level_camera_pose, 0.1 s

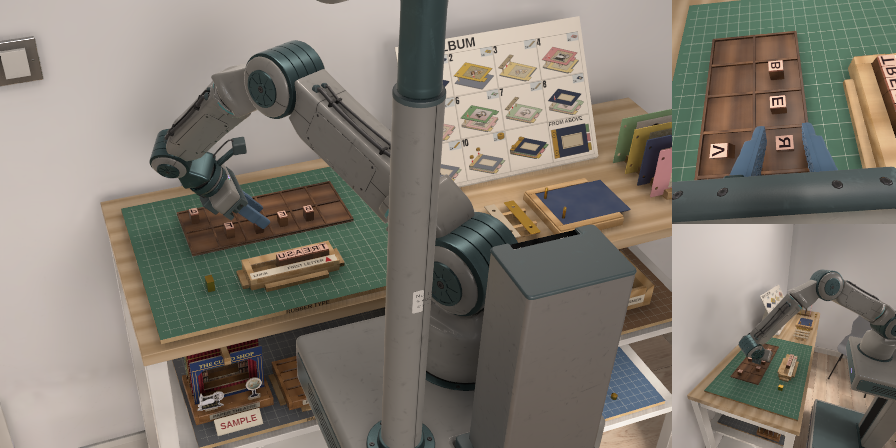R -153 1059 1447, 61 76 22, 34 0 -94, 38. Base. Camera 1932, 0 60 80, 100 1 0
R462765612561576522534500406038 B500500500

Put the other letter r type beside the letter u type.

R462767612561576522534500406038
